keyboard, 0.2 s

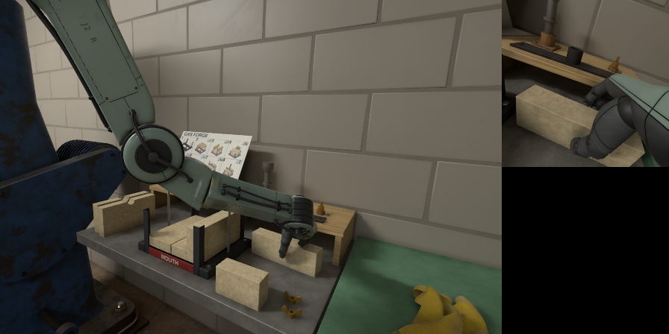R 137 385 751, -16 92 36, 57 -21 79, 55, tips 19 19 149, 31 93 150, 8 94 150, -13 48 79. Base. Camera 1222, 1 17 98, 100 -4 0

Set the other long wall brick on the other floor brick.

> x4 thumb 0 3 0 index 0 -3 0 middle 0 -4 -1
